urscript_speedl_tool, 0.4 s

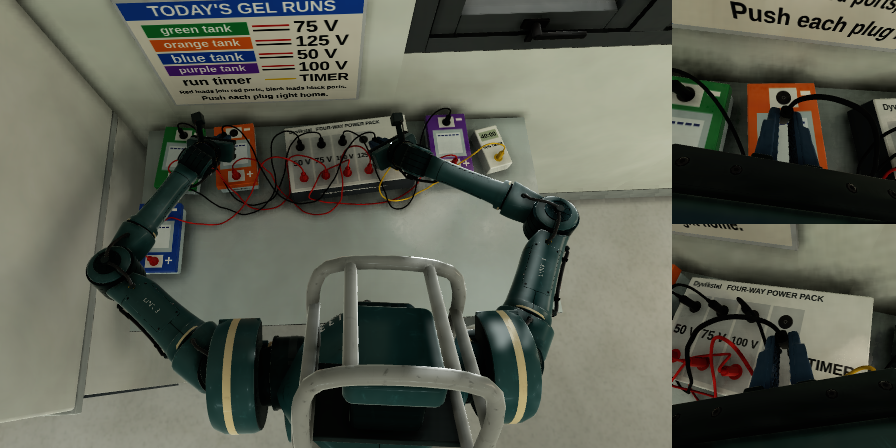R 111 1036 555, -35 72 60, 86 -1 51, 12. L -299 1059 580, 9 72 69, 99 0 -13, 12. Base. Camera 1193, 0 95 30, 100 0 0

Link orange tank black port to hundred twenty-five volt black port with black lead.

speedl(in_tool([-0.018, -0.001, 0.034, 0.01, 0.01, 0.01]), a=5) # right
rq_move(255) # right
speedl(in_tool([-0.017, -0.001, 0.032, 0.01, 0.02, -0.01]), a=5) # left
rq_move(255) # left
set_base([0.000, 0.000, 0.000])
